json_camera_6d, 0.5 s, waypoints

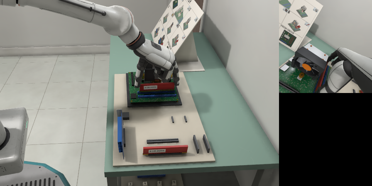R 67 -40 1031, 0 77 64, 100 -4 6, 87, tips 20 -7 177, 22 138 178, 9 64 89, -14 61 79, -31 60 72. Base. Camera 644, 0 -81 -58
{"arm": {"position": [0.067, -0.040, 1.031], "rotation": [-0.072, -0.637, 0.767, 0.997, -0.045, 0.057], "gripper": 0.087, "thumb": [0.020, -0.007, 0.177], "index": [0.022, 0.138, 0.178], "middle": [0.009, 0.064, 0.089], "ring": [-0.014, 0.061, 0.079], "little": [-0.031, 0.060, 0.072]}, "base": [0.000, 0.000, 0.000]}

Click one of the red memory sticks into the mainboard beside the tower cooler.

{"arm": {"position": [0.065, -0.023, 1.041], "rotation": [-0.070, -0.637, 0.768, 0.997, -0.039, 0.059], "gripper": 0.073, "thumb": [0.022, 0.040, 0.179], "index": [0.024, 0.090, 0.178], "middle": [0.009, 0.063, 0.089], "ring": [-0.014, 0.062, 0.079], "little": [-0.030, 0.059, 0.072]}, "base": [0.000, 0.000, 0.000]}
